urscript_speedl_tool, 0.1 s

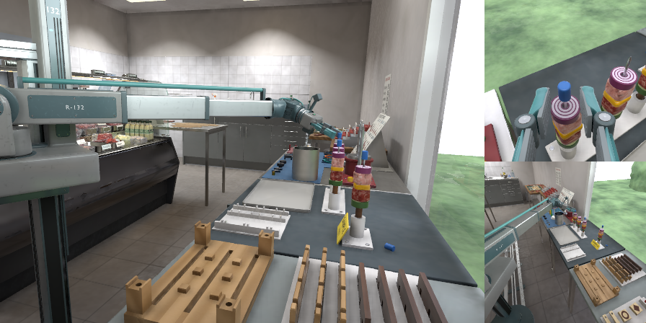R 337 128 1173, 64 35 -68, -73 0 -68, 30. Base. Camera 1167, 1 20 98, 100 -3 0

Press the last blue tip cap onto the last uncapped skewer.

speedl(in_tool([0.199, 0.091, -0.012, -0.01, -0.24, -0.04]), a=5)
rq_move(175)
set_base([0.000, 0.000, 0.00])
